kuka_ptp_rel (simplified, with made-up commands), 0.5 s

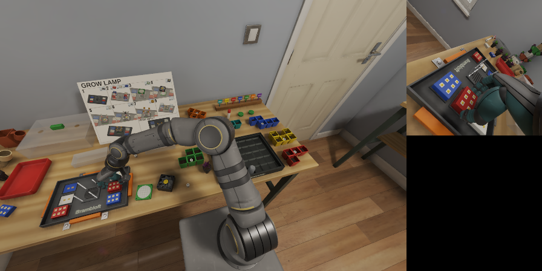R joints -4 45 56 93 -18 31 -35, 361 413 27, 0 -1 -100, 1 100 -1, 39, tips 13 14 104, 19 66 105, 4 67 105. Torso joints 453. Base. Camera 16 139 603, 65 -18 -74, -26 -96 0

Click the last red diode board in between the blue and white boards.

PTP_REL {A1 -0.74, A2 1.41, A3 -1.28, A4 0.51, A5 -0.72, A6 -1.84, A7 -0.20}
GRIP(24.8)
SET_thumb({thumb_x -1.3, thumb_y -7.3, thumb_z 6.5})
SET_index({index_x 0.1, index_y 5.6, index_z 3.0})
SET_middle({middle_x -0.4, middle_y 2.9, middle_z 1.1})
